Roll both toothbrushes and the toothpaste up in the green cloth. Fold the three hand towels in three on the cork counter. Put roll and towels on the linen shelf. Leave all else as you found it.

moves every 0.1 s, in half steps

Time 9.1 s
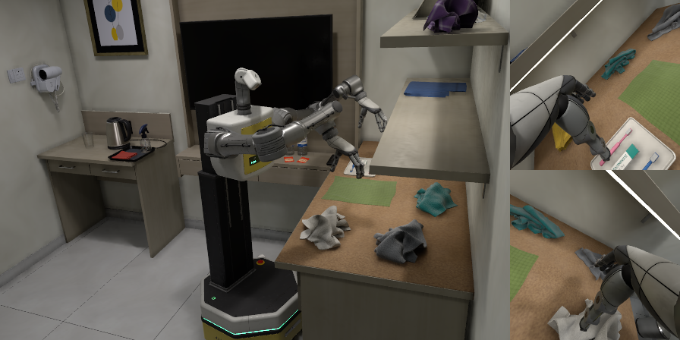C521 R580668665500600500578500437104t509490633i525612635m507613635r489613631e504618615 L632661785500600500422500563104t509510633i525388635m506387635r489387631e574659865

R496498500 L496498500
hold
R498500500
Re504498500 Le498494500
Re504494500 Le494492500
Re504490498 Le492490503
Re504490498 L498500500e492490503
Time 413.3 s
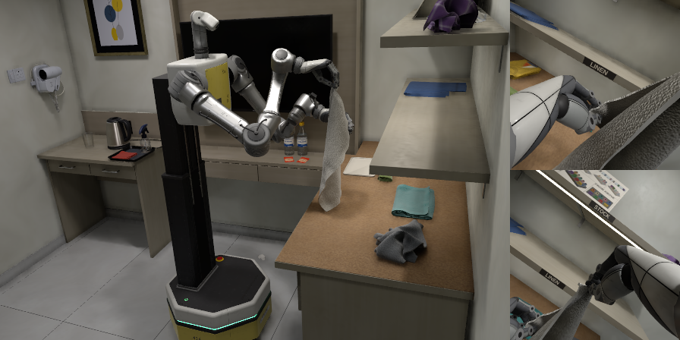C521 R573586689557581485578441479000t518545632i526553635m507549634r489551631e492625653 L586637698523550417404500473000t518454632i528441635m507444634r489447632e519661801

Rt502525488 Lt503474487
Rt502525488 Lt503474487
Rt502525488 Lt503474487
Rt502525488 Lt503474487
Rt502525488 Lt503474487
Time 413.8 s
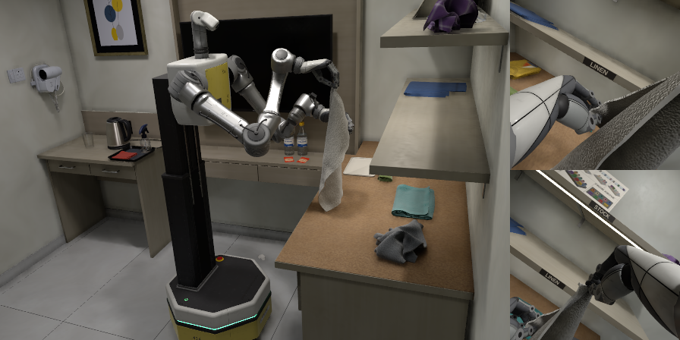C521 R573586689557581485578441479000t518545632i526553635m507549634r489551631e492625653 L586637698523550417404500473000t518454632i528441635m507444634r489447632e519661801

Rt502525488 Lt503474487
Rt502525488 Lt503474487
Rt502525488 Lt503474487
Rt502525488 Lt503474487
Rt502525488 Lt503474487
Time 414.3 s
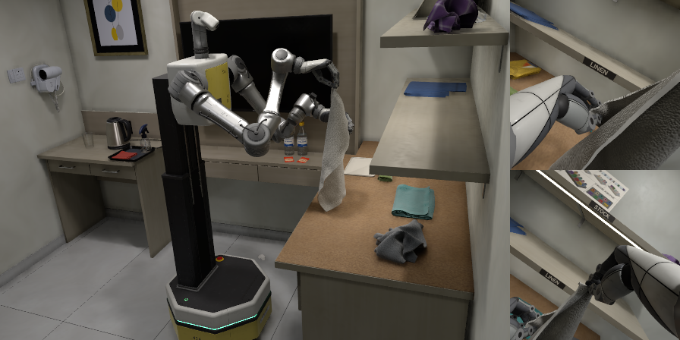C521 R573586689557581485578441479000t518545632i526553635m507549634r489551631e492625653 L586637698523550417404500473000t518454632i528441635m507444634r489447632e519661801

Rt502525488 Lt503474487
Rt502525488 Lt503474487
Rt502525488 Lt503474487
R496498502500498500500t502525488 L498496504t503474487
R496498502500496502500t502525488 L498496506t503474487
R496498502498492504500t502525488 L497494514502502500500t503474487
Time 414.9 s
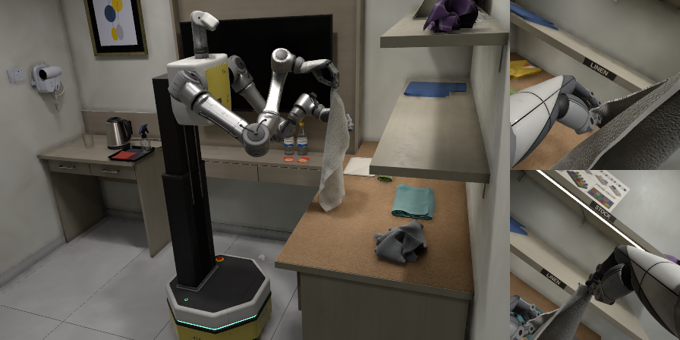C521 R573586689556581486579442481000t518545632i526553635m507549634r489551631e492626653 L586637699523550417404500473000t518454632i528441635m507444634r489447632e519661801

R494500502496488504500t502525488e493494482 L498490522506502500500t503474487
R492500505496484506500t502525488 L500486530508504499500t503474487
R492502505497480508500t502525488 L501484534508504499500t503474487e520488533
R492502505495476508500t502525488 L501484540508504497500t503474487e521486539
R492504507493474511500t502525488 L499482544510506497500t503474487
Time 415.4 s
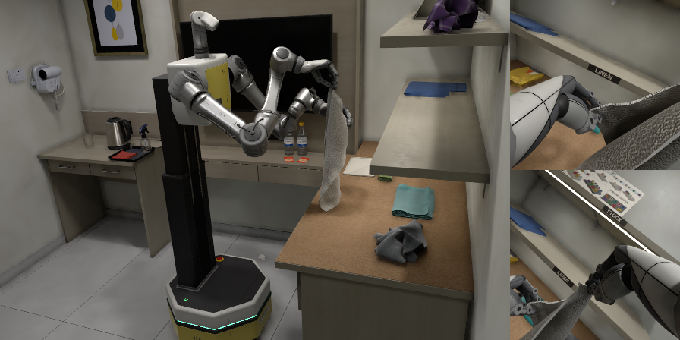C521 R571588690553584491585447497000t518545632i526553635m507548634r489551631e490624648 L586634708521555420403503477000t518454632i528441635m507444634r489447632e523659808

R490502507493472511500t502524488 L497482546512506497500t503474487
R490502507493472511500t502524488 L499480546512506497500t503474487
R490504507491472509500t502524488 L499480544512506497500t503474487
R490504507491472509500t502524488 L499478542514508497500t503474487
R490504507491474509500t502524488 L497478540514508497500t503474487
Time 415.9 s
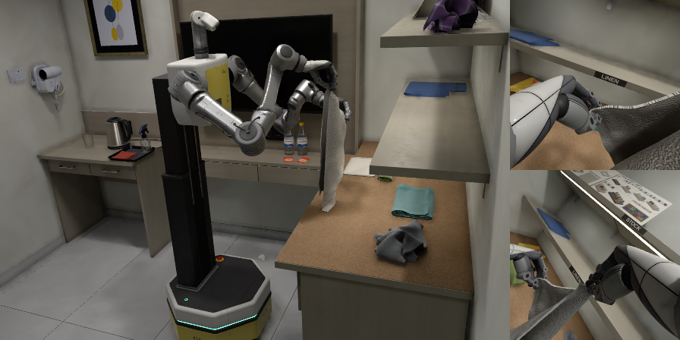C521 R569589692546589496587455522000t518545632i526553635m507548634r489551631e487621643 L586629719518564425402508483000t518454632i528441635m507444634r489447632e528655817

R492504507490476507500t502524488 L497478536512506497500t503474487e525474534
R492504507490476507500t502524488 L496478532512506495500t503474487
R490504507490476507500t502524488 L498478530514508495500t503474487
R490504507490476507500t502524488 L498478528516508495500t503474487
R492504507488476505500t502524488 L498476528516506495500t503474487
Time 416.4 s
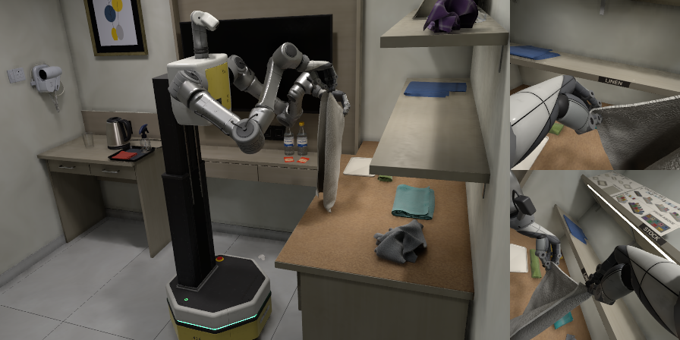C521 R568591694542591497582464544000t518545632i526553635m507548633r489551631e485617639 L586625727516572432401513490000t518454632i528441635m507444634r489447632e533649825

R492504507488476503500t502524488 L496474528516506495500t503474487
R490504505488478503500t502524488 L496474528518508495500t503474487
R490504507488478503500t502524488 L496474526519510493500t503474487
R491506509488478503500t502524488 L494472525517510491500t503474487
R491506509486478503500t502524488 L494472525517508491500t503474487
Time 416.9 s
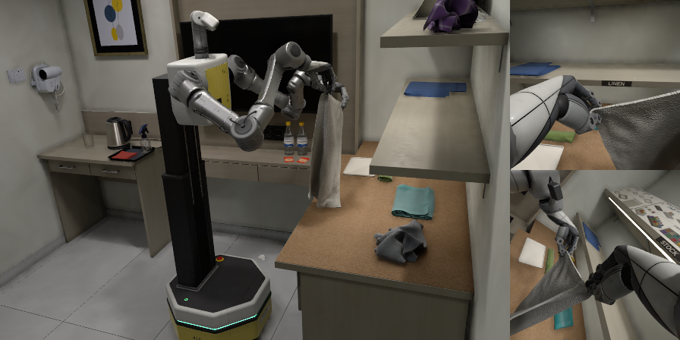C521 R566593695540592495572472563000t518546632i526553635m507548633r489551631e484614636 L586619734517580442402521500000t518454632i528441635m507444634r489447632e539641831

R488506507486478503500t502524488 L494474525517508491500t503474487
R488504507488478501500t502524488 L494474523517510491500t503474487
R488504507488480501500t502524489 L492474521515510491500t503474487
R486504507488480501500t502524489 L490472521515510491500t503474487
R486504507488482501500t502524489 L487472519515510489500t503474487
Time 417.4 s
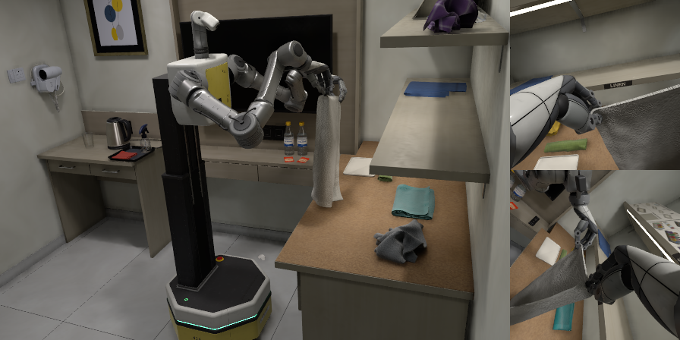C521 R564595697540591492559481578000t518546632i526553635m507548633r489551631e484610634 L584613740520586453405528511000t518454632i528441635m507444634r489447632e544633836

R484506507488482501500t502524488 L485472519515510489500t503474487e516464523
R483506509488482499500t502524488 L483472519515510487500t503474487
R481506509488482499500t502523488 L484470521515512487500t503474487
R481506511486482499500t502523488 L482470521515512485500t503474487
R481504511486482499500t502523489 L480468522513512485500t503474487
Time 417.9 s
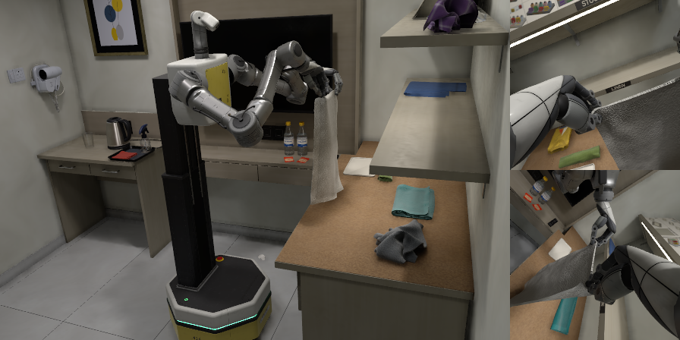C521 R560597700543590488546490588000t518546632i526553635m507548633r489551631e484608633 L581606746527589463411537525000t518454632i528441635m507444634r489447632e547624842

R481504509488482497500t502523489 L478470522513512485500t503474487
R479504508488484497500t502523489 L479472520513512485500t503474487
R481506507488486499500t502523489 L479474518511512485500t503474487
R482504507490488499500t502523489 L481474513509512487500t503474487e496514494
R484504505492490499500t502523489 L485476513509510489500t503474487e490566445
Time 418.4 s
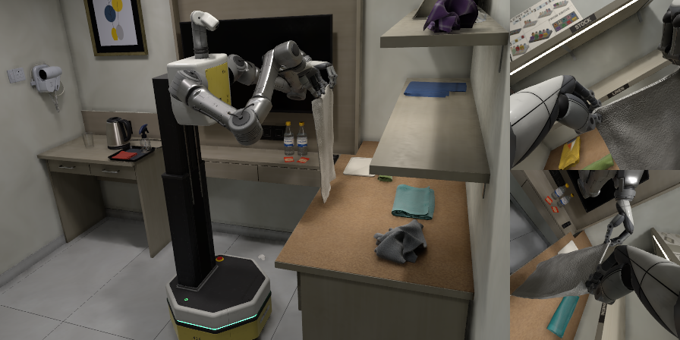C521 R556598702546587485534498594000t518546632i526553635m507548633r489551631e484606632 L577599751534588468419545538000t518454632i528441635m507444634r489447632e547620847

R488502501494492498500t502523488 L489484511507508491500t503474487e481596411
R490502499t502523488 L492492507504504494500t503474487e475590404
R494500498498498498500t502523488 L494496504t503474487e481560429
Rt502523488 Lt503474487e489526465
Rt502523488 Lt503474487
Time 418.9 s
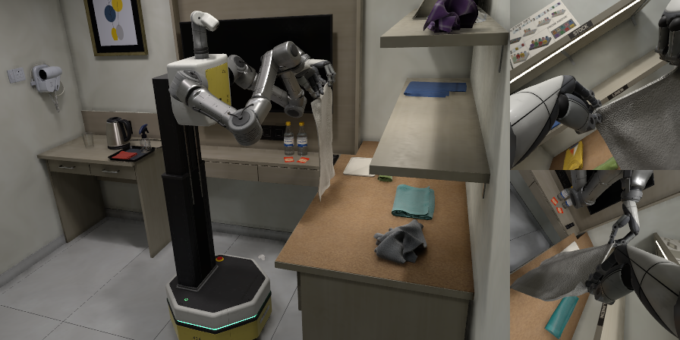C521 R555599702548586485530500595000t518546632i526553636m507548633r489551631e483606632 L576598751536588469422547541000t518453632i529441635m507444634r489447632e543637828

Rt502523488 Lt503474487
Rt502523488 Lt503474487
Rt502523488 L498498502t503474487
Rt502523488 Lt503474487
Rt502523488 L498498502500500500500t503474487
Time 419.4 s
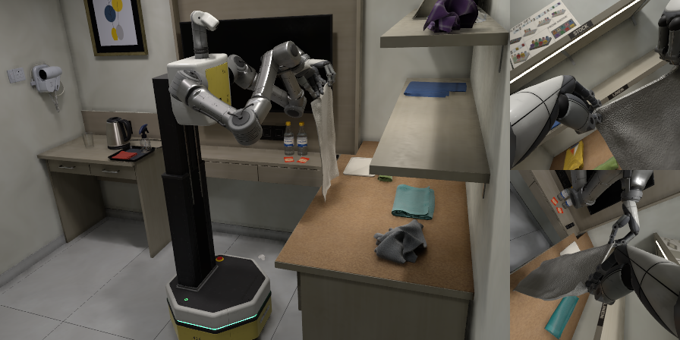C521 R555599703548586485530500595000t518546632i526553636m507548633r489551631e483606632 L576598752537588469422547541000t518453632i529441635m507444634r489447632e543637828

Rt502523488 Lt503474487
Rt502523488 Lt503474487
Rt502523488 Lt503474487
Rt502523488 Lt503474487
Rt502523488 Lt503474487
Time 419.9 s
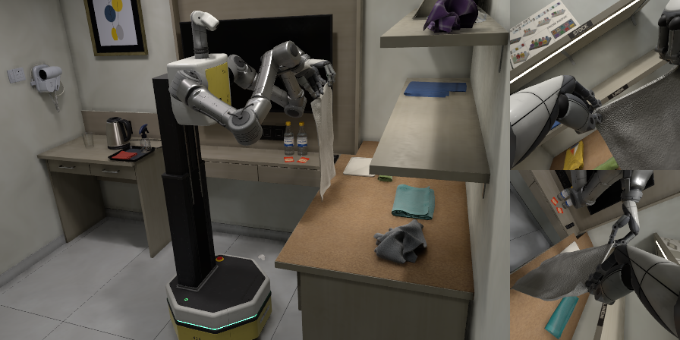C521 R555599703548586485530500595000t518546632i526553635m507548633r489551631e483606632 L576598752537588469422547542000t518453632i529441635m507444635r489447632e543637828

Rt502523488 Lt503474487
Rt502523489 Lt503474487
Rt502523489 Lt503474487
Rt502523488 Lt503474487
Rt502523488 Lt503474487
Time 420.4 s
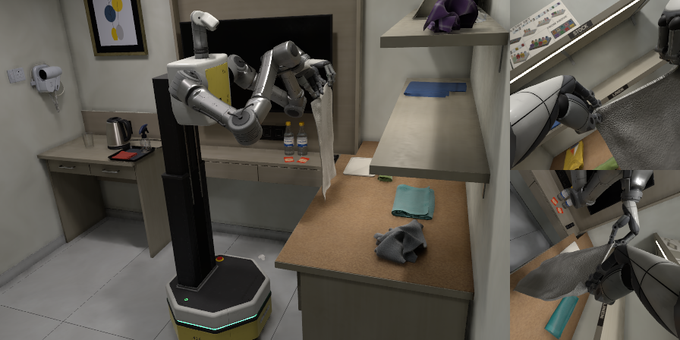C521 R555599703548586485530500595000t518546632i526553635m507548633r489551631e483606632 L576598752537588469422547542000t518453632i529441635m507444635r489447632e543637828

Rt502523488 Lt503474487
Rt502523488 Lt503474487
Rt502523489 Lt503474487
Rt502523489 Lt503474487
Rt502523488 Lt503474487
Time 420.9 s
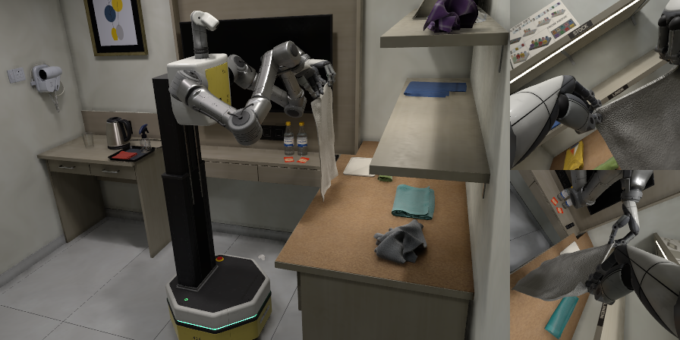C521 R555599703548586485530500595000t518546632i526553636m507548633r489551631e483606632 L576598752537588469422547542000t518453632i529441635m507444635r489447632e543637828

Rt502523488 Lt503474487
Rt502523488 Lt503474487
Rt502523488 Lt503474487
Rt502523489 Lt503474487
Rt502523489 Lt503474487
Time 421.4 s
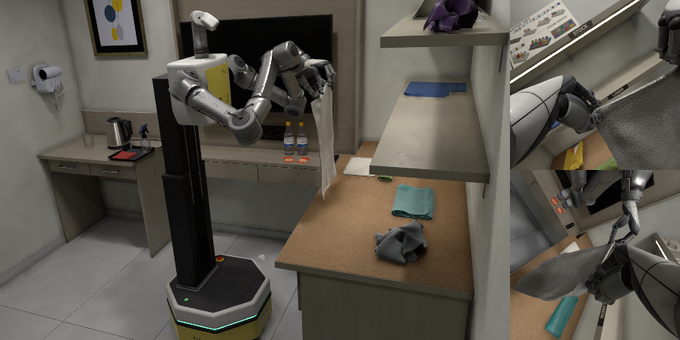C521 R555599703548586485530500595000t518546632i526553635m507548633r489551631e483606632 L576598752537588469422547542000t518453632i529441635m507444635r489447632e543637828

Rt502523488 Lt503474487
Rt502523488 Lt503474487
Rt502523488 Lt503474487
Rt502523488 Lt503474487
Rt502523488 Lt503474487
R496500498t502523489 L496498502t503474487e497508492
R494504498t502523489 L496502504t503474487e490520477
R494510500500502502500t502523488 L494508504t503474487e476540452
R492518505t502523488 L492516505502500502500t503474487e462556427
R490524507500500504500t502523488 L488524507t503474487e451562411
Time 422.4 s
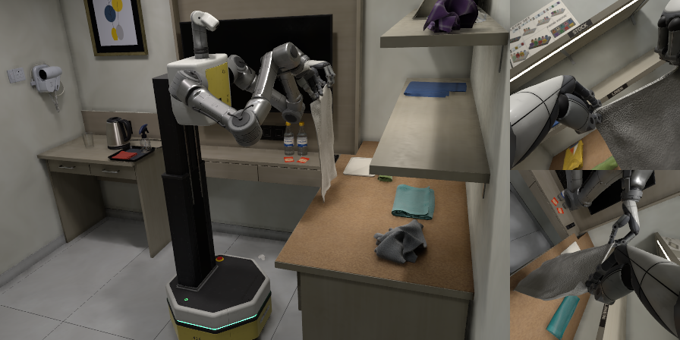C521 R555601703547587485530500595000t518546632i526553635m507548633r489551631e483607632 L575600752536588469422546542000t518453632i529441635m507444635r489447632e539644819

R488530507t502523488 L489530509502500502500t503474487e443562410
R489534509502500504500t502523489 L489532509502500502500t503474487e440554416
R489534509t502523489 L489534509502498504500t503474487e440544428
R490534507500502502500t502523488 L488532507t503474487e446536450
R492534505t502523488 L492532507t503474487e456530475
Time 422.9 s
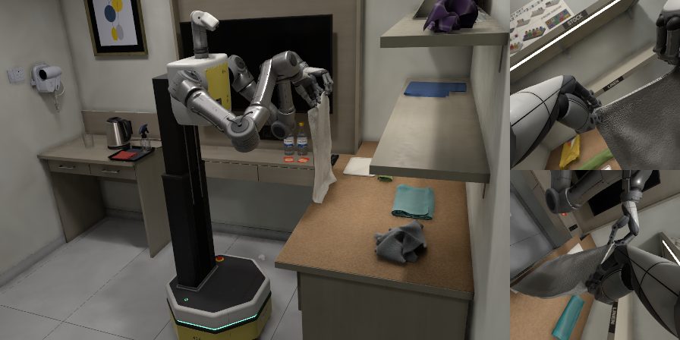C521 R552609706545588486530500595000t518546632i526553635m507548633r489551631e481613633 L572609754534589471421544542000t518453632i528441635m507444635r489447632e524657800

R498532504t502523488 L498530504t503474487e469526508
R504530502t502523489 L504528502t503474487e481520540
R510530497t502523489 L510528497500500498500t503474487e486516549
R516530493t502523489 L516528495t503474487
R521532488500500498500t502523488 L519530493498500496500t503474487e480516534
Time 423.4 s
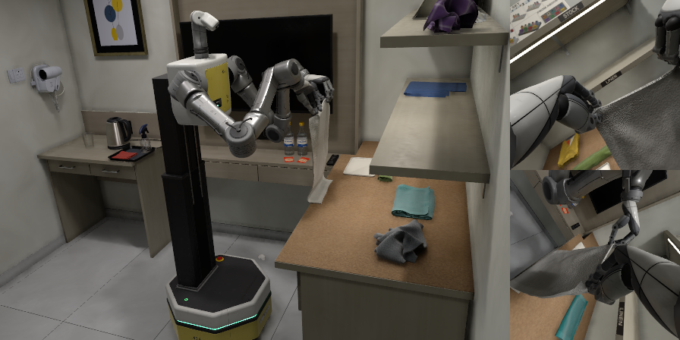C521 R554616706545588486530500595000t518546632i526553635m507548633r489551631e479619633 L574616754535589471421544542000t518453632i528441635m507444635r489447632e517663806

R523532486t502523488 L523530490496500496500t503474487e479514536
R525532486500502496500t502523488 L525532490496500496500t503474487e478514530
R525534488t502523489 L525532490498500496500t503474487
R527536488t502523489 L527534490498500494500t503474487
R529536486498500496500t502523488 L531534488t503474487e482510521
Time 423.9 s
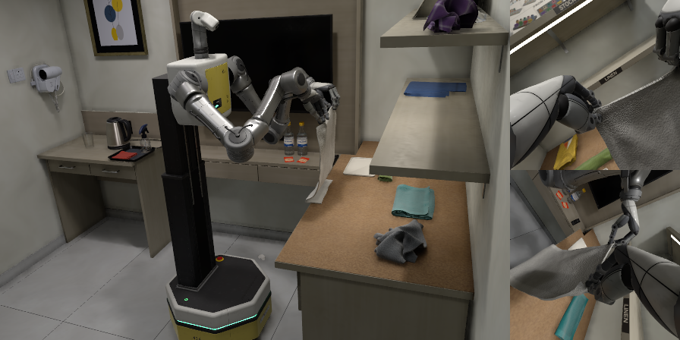C521 R561626703547587485530500595000t518546632i526553635m507548633r489551631e477623635 L581625751538588470422548541000t518453632i528441635m507444635r489447632e512666811

R533538484t502523488 L533536485496500496500t503474487e488506525
R535540483498502496500t502523488 L535538485496500496500t503474487
R535538483500502496500t502523489 L535538487496500494500t503474487
R535536483500500496500t502523489 L535536487t503474487
R535538481498500496500t502523488 L535536487498500494500t503474487
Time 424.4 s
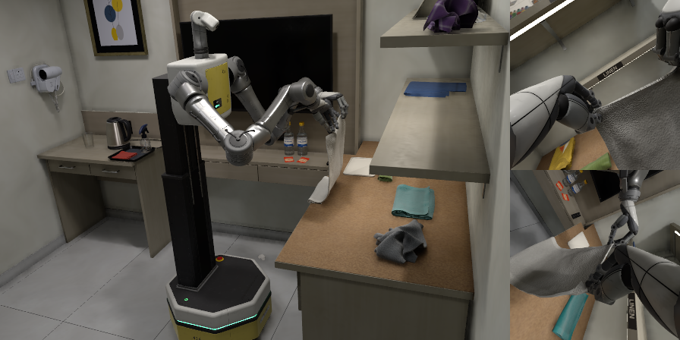C521 R571636699549586485530500595000t518546632i526553635m507548633r489551631e476627637 L590635747540586468424551540000t518453632i528441635m507444635r489447632e508668814

R535538481498502496500t502523488 L535536485496500494500t503474487
R533538484498502496500t502523489 L533536485496500494500t503474487
R533538484498502496500t502523489 L533536487496500494500t503474487
R533538484498500494500t502523489 L533536487496500494500t503474487
R533538484t502523489e503518518 L535536487496498494500t503474487e500500502
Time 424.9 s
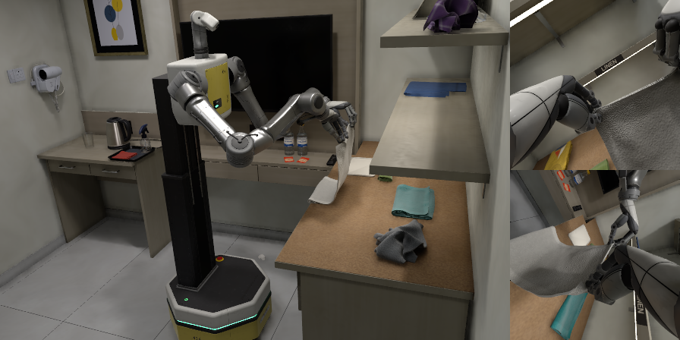C521 R579644695551584483530500595000t518546632i526553635m507548633r489551631e476630639 L599644743543583466426555539000t518453632i528441635m507444635r489447632e505670814

R533538484500500496500t502523489e505518518 L535536487496498494500t503474487e509496515
R533538484500502496500t502523489e507512518 L533536487498500494500t503474487e511494517
R533538484498502494500t502523489 L533536487498500494500t503474487e508496503
R533536484t502523489 L535532487496500494500t503474487
R533534484498500496500t502523489 L535532487496500494500t503474487
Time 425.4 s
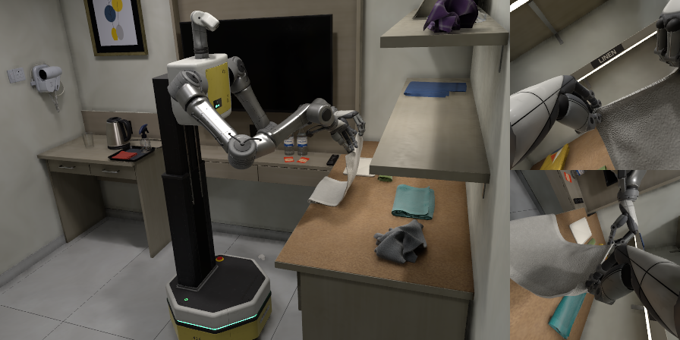C521 R588654691554582483530500595000t518546632i526553636m507548633r489551631e478633643 L608654740547581465428558537000t518453632i528441635m507444635r489447632e506669815

R535530481498502494500t502523489 L535530487495500492500t503474487e509496487
R535530481498502494500t502523489 L535530485495500492500t503474487e516492497
R535530483t502523489 L535528485496500494500t503474487e520490497
R537528483498500494500t502523489 L537526487496498494500t503474487e519490485
R537528481t502523489 L539528487496498494500t503474487
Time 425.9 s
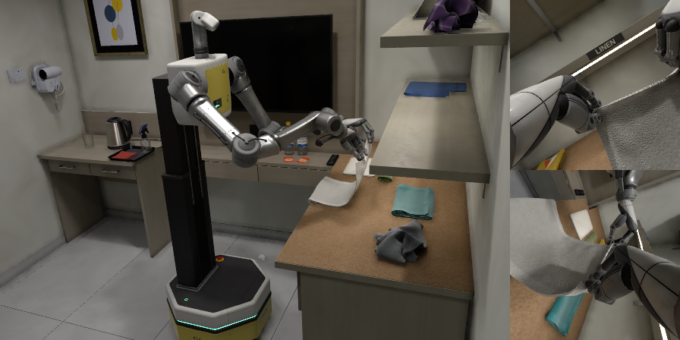C521 R598662687557580482530500595000t518546632i526554636m507548633r489551631e482633647 L618662736551577462431563535000t518453632i528441635m507444635r489447632e508668812

R535528481498502494500t502523489 L537526485495500492500t503474487
R535526481t502523489 L537524485495500492500t503474488
R533524484500500494500t502523489 L535522487496500494500t503474488
R533522484t502523489 L533520487496500494500t503474487m499509496r500501500
R531522484498502496500t502523489 L531518490496500494500t503474487i493519492
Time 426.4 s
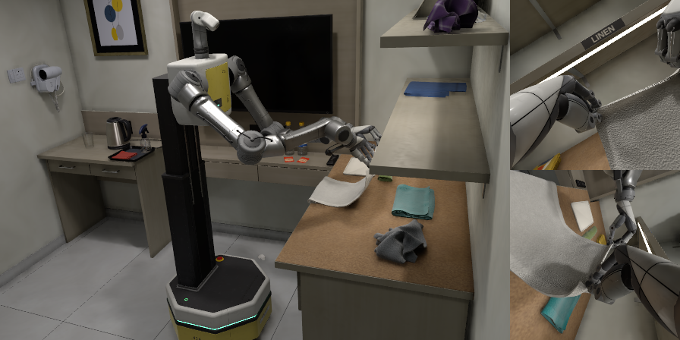C521 R608670683561577482530499595000t518547632i526554636m507548633r489551631e487632652 L628669731556573460434568532000t518453632i529440636m507443635r489447632e511666804

R529518484498502496500t502523489 L531518490496498494500t503474487
R529518486498502496500t502523489 L533516489496498494500t503474487
R529518484498500496500t502523489 L531516488496500494500t503474487
R529518484498500496500t502523489 L529516490496500494500t503473487
R523516486t502523489 L527514492496500494500t503473487
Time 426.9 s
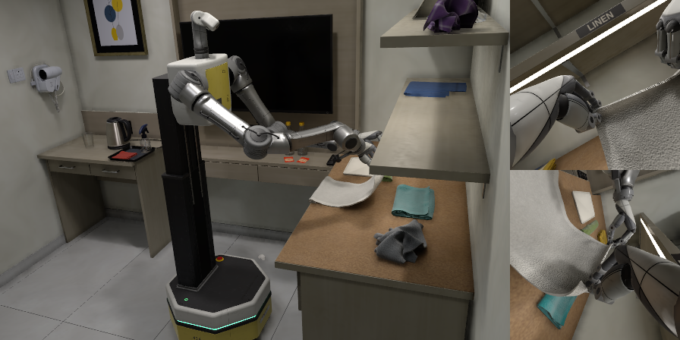C521 R617675679563575480530500595000t518547632i526554636m507548633r489551631e493629657 L637675727559569458437572530000t518453633i528440636m506443635r489448632e514663796

R519512489500502498500t502523489 L522508494t503473486m499510495
R512506493t502523489 L516504497498498496500t503473486i493520491r500501500
R506504496t502523488 L508500499t503473486
Rt502523488 L502496500t503473486
Rt502523489 Lt503473486i491517492
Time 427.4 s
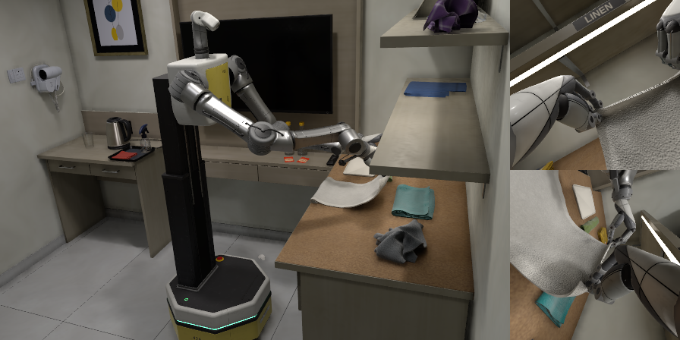C521 R621678678564575480530500595000t518547632i526554636m507548633r489551631e496627661 L640677726561567458439574529000t518453633i531443635m505444635r489449632e515661790

Rt502523489 Lt503473486
Rt502523489 Lt503473486
Rt502523488 Lt503474487
Rt502523488 Lt503474487
Rt502523488 Lt503474487
Rt502523489 Lt503474487
R498496498498500498500t502523489 L502494504t503474487
R502494500498500496500t502523489 L506494504t503474487
R508492499498502494500t502523489 L512490505498500498500t503474487
R516490501498502494500t502523488 L519486507498500496500t503474487
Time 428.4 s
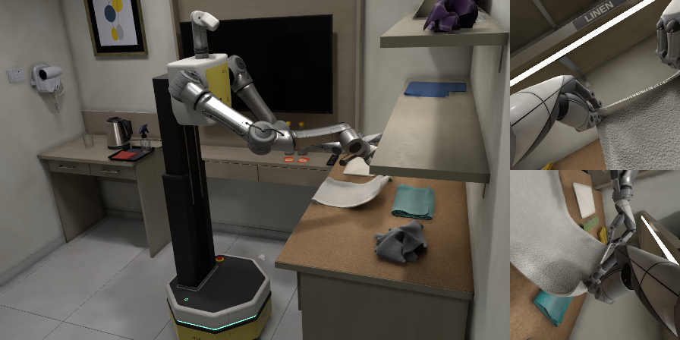C521 R622677678565573479530500595000t518547632i526554636m507548634r489551631e497626662 L642676726562566458439574528000t518452633i529442636m505443635r489449632e516660790

R522488502497502492500t502523488 L527482506496500494500t503474486
R524484502497500490500t502523488 L531482506t503474486
R524484502495500488500t502523489 L531484508496500496500t503474487
R522486502495502488500t502523489 L529480506498500494500t503474487
R518488503497502490500t502523488 L523484506t503474487
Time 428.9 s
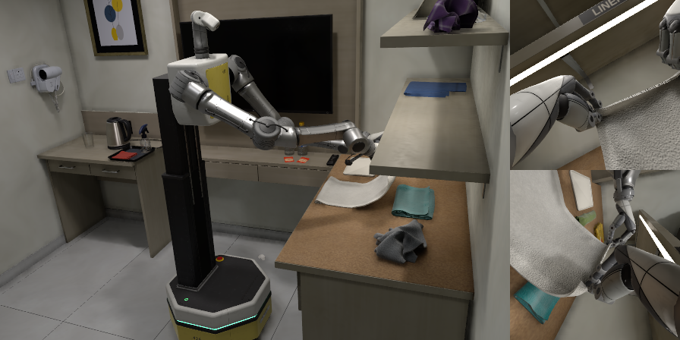C521 R629674678571567477530500595000t518547632i526554636m507548634r489551631e501623667 L649673726564563456442577526000t518452633i529442636m505443635r489449632e522656788

R512488501498500494500t502523488 L516486505498500496500t503474486i492518492
R504492500498500496500t502523488 L508490505t503474486
R498496500t502523488 Lt503474486
Rt502522488 Lt503474486
Rt502522488 Lt503474487i494520491
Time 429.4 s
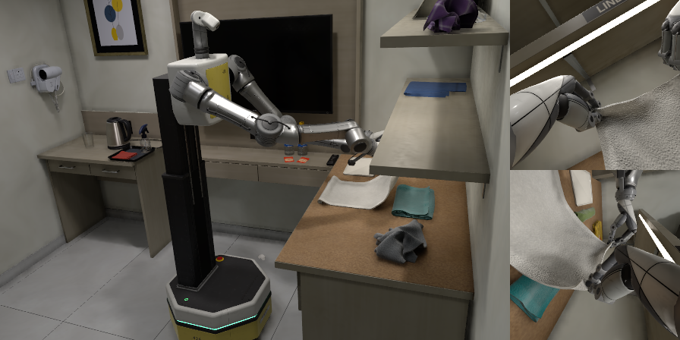C521 R632673678573564477530500595000t518547632i526554636m507548634r489551631e503621669 L652672727565561455444579526000t518452633i527441636m505444635r489449632e524654788

Rt502522489 Lt503474487
Rt502523489 Lt503474487
Rt502523489 Lt503474486
Rt502523489 Lt503474486
Rt502523489 Lt503474486
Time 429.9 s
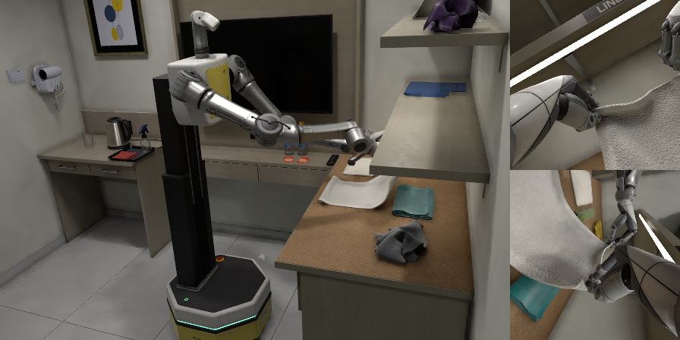C521 R632673678573564477530500595000t518547632i526554636m507548634r489551631e503621669 L652672727565561455444579526000t518452633i524439637m505444635r489449632e525654788

R490494503t502523489 Lt503474486
Rt502522489 Lt503474486
R490494501t502522488 Lt503474486
Rt502522488 Lt503474486
Rt502522489 Lt503474486
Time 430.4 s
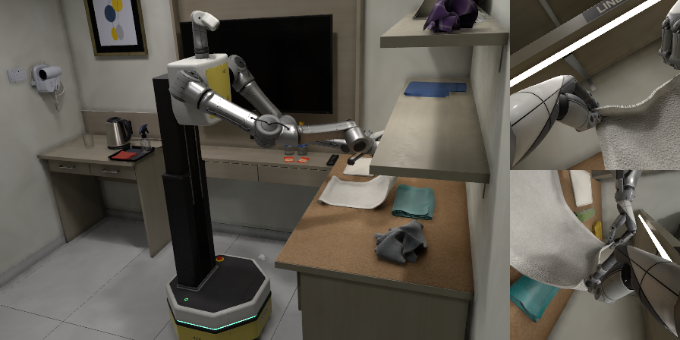C521 R632672678573564477530500595000t518547632i526554636m507548634r489551631e503622668 L652672727565561455444579526000t518452633i524439637m505444635r489449632e525654788

Rt502523489 Lt503474486
Rt502523489 Lt503474486
Rt502523489 Lt503474486
Rt502523489 Lt503474486
R494500500t502523489 L496498500t503474486
R494512500t502522489e507508508 L496510500t503474486e505508490
R494526502t502522488e507526508 L498528500t503474486e505526490
R494542500t502522488e507542508 L498546500t503474486e505538492
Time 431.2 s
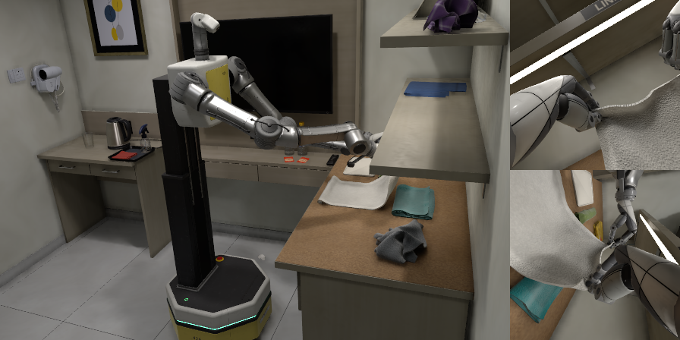C521 R632676678573564477530500595000t518547632i526554636m507548634r489551631e503625669 L651675727565562455444578526000t518452632i524439637m505444635r489449632e525657787

R494544500t502522489e507542510 L498544500t503474486e506540494
R494540502t502523489e507540508 L496542500t503474486e504540496
R494526502t502523489e506528506 L496528500t503474486e506530496
Rt502523489 Lt503474486e506510496
R492498501t502523489 Lt503474486
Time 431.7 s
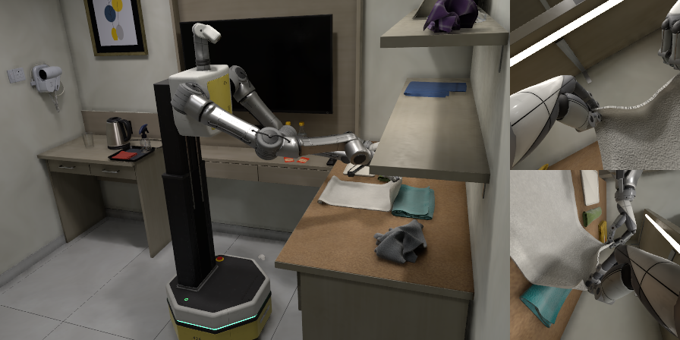C521 R632685678573564477530500595000t518547632i526554636m507548634r489551631e503635668 L652684727565561455444579526000t518452632i524439637m505444635r489449632e525667787

Rt502523489 Lt503474486
Rt502522488 Lt503474486
Rt502522488 Lt503474486
Rt502522488 Lt503474486
Rt502523489 Lt503474486
Rt502523489 Lt503474486
Rt502523489 Lt503474486
Rt502523489 Lt503474486
R492498503t502523489 L494498502t503474486
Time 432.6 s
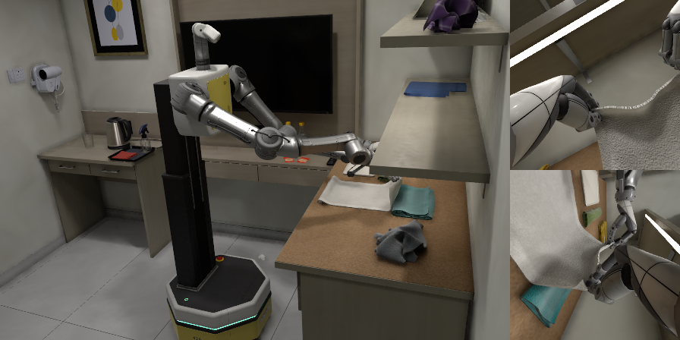C521 R632685678573564477530500595000t518547632i526554636m507548634r489551631e503635668 L652684727565561455444579526000t518452632i524439637m505444635r489449632e525666787

R486502505500500502500t502522489 L490502507500500502500t503474486
R479506510502498506500t502522488 L483508511502500506500t503474486
R473510512503496508500t502522488 L477510516505500508500t503474486
R469510514503494508500t502522489 L473512518505500508500t503474486
R469512516503494510500t502523489 L475512516505500508500t503474486
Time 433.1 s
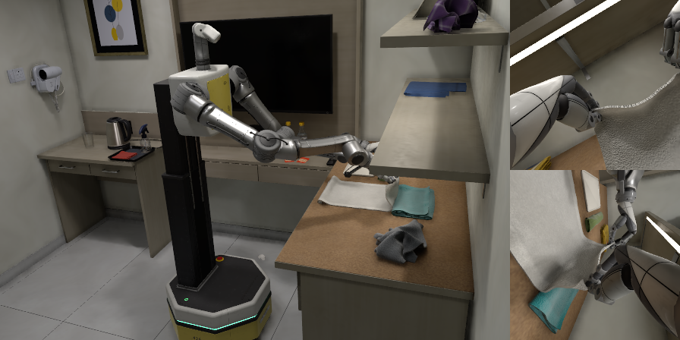C521 R627688681570568479528500596000t518547631i526554636m507548634r489551631e500637666 L648687730562565457440575528000t518452632i524439637m505444635r489449632e522670793

R471512514503496510500t502523489 L475512514505500508500t503474486
R473510512503496510500t502523489 L475510514507500508500t503474486
R473510512503494510500t502522489 L473510514507500508500t503474486
R471508514503494510500t502522489 L473508512507500508500t503474487
R471510516503496510500t502522489 L473510514507500508500t503474487
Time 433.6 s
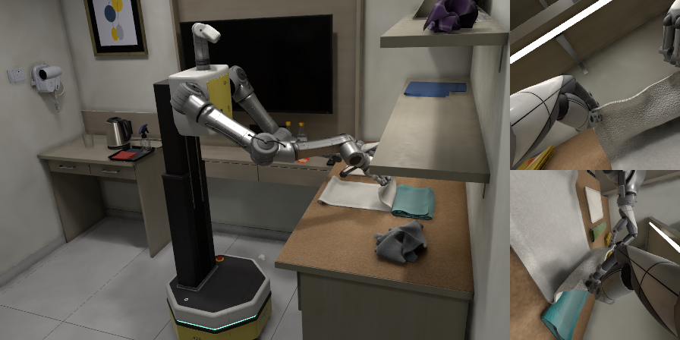C521 R621691684565574484524500597000t518547632i526554636m507548634r489551631e498639664 L641690733558572461435569531000t518451632i524439637m505444635r489449632e518674800

R471510514503496510500t502522489 L473510514507500508500t503474487
R471510514503496510500t502522489 L471512514507500508500t503474487
R469510514503494510500t502522489 L471512514504500506500t503474487
R469512514503496510500t502522489 L471512512504500506500t503474487
R469512512503496512500t502522489 L471512512505498508500t503474487
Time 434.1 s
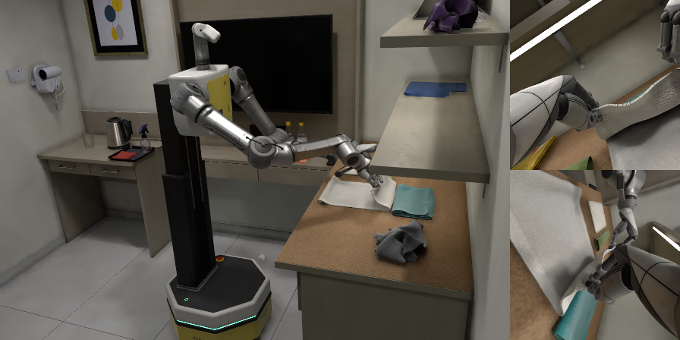C521 R614695688559580488520500598000t518547632i526554636m507548634r489551631e495641661 L634694737553577465431564534000t518451633i524439637m505444635r489449632e515677807

R471512512503496512500t502522489 L471514514507498508500t503474487
R471512514503496512500t502522489 L471514512506500506500t503474487
R471514514501496512500t502522489 L471512512504500506500t503474487
R471514512501494512500t502522489 L471514512504500506500t503474487
R473514512503494512500t502522489 L473516512504498506500t503474487i497523490
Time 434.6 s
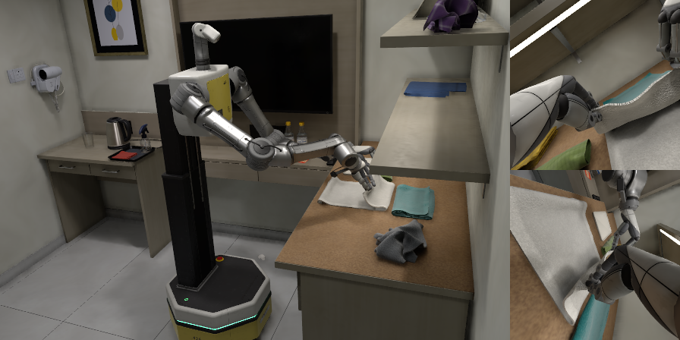C521 R607699691551586491516500599000t518547632i526554636m507548634r489551631e494643661 L627698740549581469427558536000t518451633i524439637m505444635r489449632e511679812

R473516512503496512500t502522489 L473518510504498506500t503474487
R473516512501496512500t502522489 L475518510t503474486m501510495
R475516510501496512500t502522489 L475516510504500504500t503474486i492519491
R477516510503496512500t502522489 L477518510504500504500t503474486
R479516508503496510500t502522489 L479516508504500504500t503474487
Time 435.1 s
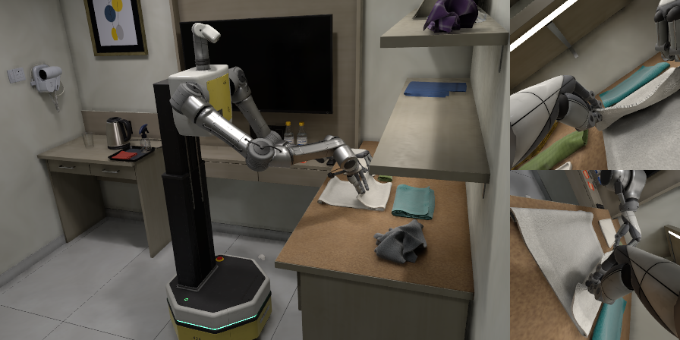C521 R601704694543590494513500599000t518547632i526554636m507548634r489551631e494643661 L621703743546584472425554537000t518451633i529442636m507444635r489449632e506682815

R481518507501496508500t502522489 L480516505t503474487
R482518505501496508500t502522489 L482518505504500502500t503474487
R482518505501496508500t502522489 L482518505506500502500t503474487
R484516505500498506500t502522489 L484518505t503474487
R486514505500498504500t502522489 L486514505504500502500t503474487
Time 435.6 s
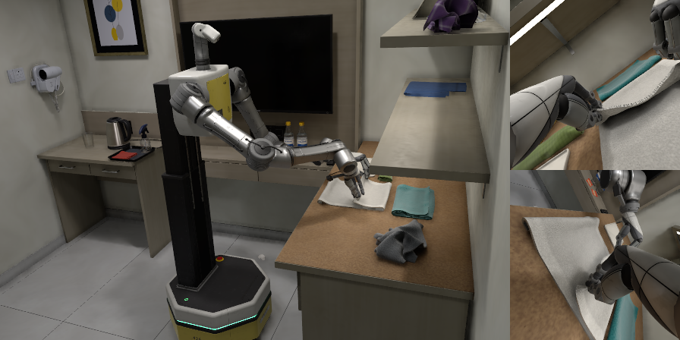C521 R597710696536593497509500600000t518547632i526554636m507548634r489551631e494644663 L617709745545586475424551539000t518451633i529442636m507444635r489449632e502683816

R488510505500498504500t502522489 L490510503t503474487
R492504503t502522489 L492504501t503474487
Rt502522489 L496502500t503474487
Rt502522489 Lt503474486
Rt502522489 Lt503474486
R496498500t502522489 Lt503474487
Rt502522489 Lt503474487
Rt502522489 Lt503474487
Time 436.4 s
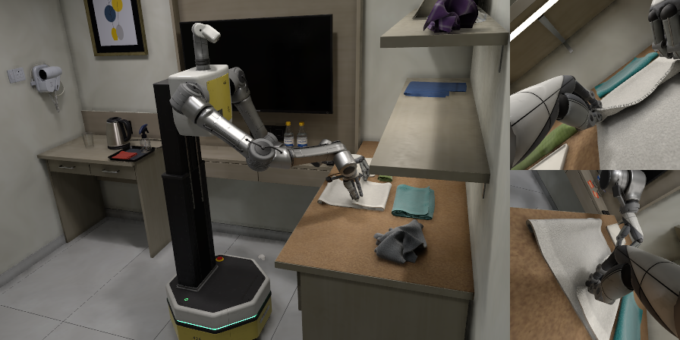C521 R595711696534594497508500600000t518547632i526554636m507548634r489551631e494644664 L616711745544587476423550540000t518451633i529442636m507443635r489449632e501684816

Rt502522489 Lt503474486
R498498500t502522489 Lt503474486
R500498498t502522489 Lt503474486
Rt502522489 Lt503474487
R498498500t502522489 Lt503474487
Rt502522489 Lt503474487
Rt502522489 Lt503474486
